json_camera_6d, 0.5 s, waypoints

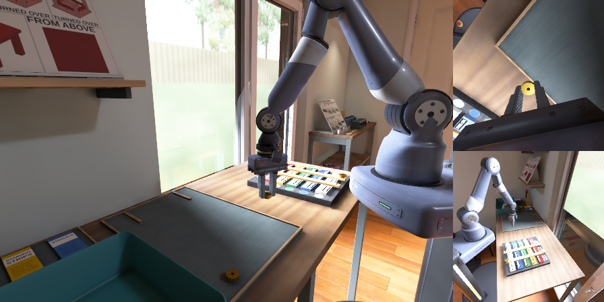R 124 128 747, 2 97 24, -92 11 -38, 25. Base. Camera 395, -1 -97 -24
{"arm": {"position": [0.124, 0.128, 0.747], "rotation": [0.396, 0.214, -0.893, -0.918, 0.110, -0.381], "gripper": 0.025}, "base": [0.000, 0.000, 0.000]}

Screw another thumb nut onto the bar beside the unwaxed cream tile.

{"arm": {"position": [0.268, 0.098, 0.856], "rotation": [0.217, 0.235, -0.947, -0.976, 0.069, -0.207], "gripper": 0.015}, "base": [0.000, 0.000, 0.000]}
